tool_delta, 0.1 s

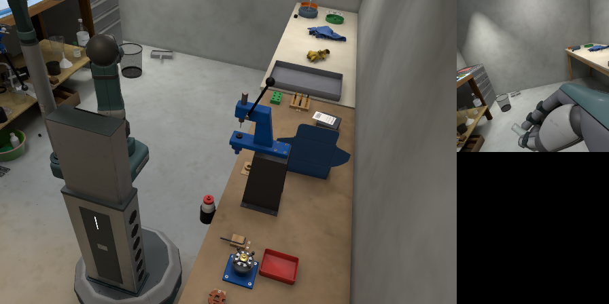R -502 833 1584, -67 58 47, 58 0 82, 5, tips 14 36 125, 22 55 126, 4 58 126. Base. Camera 1169, 6 66 75, 100 -9 0

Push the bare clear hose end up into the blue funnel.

R500500500500500500495t502523491i499486494m501491496 B435502471
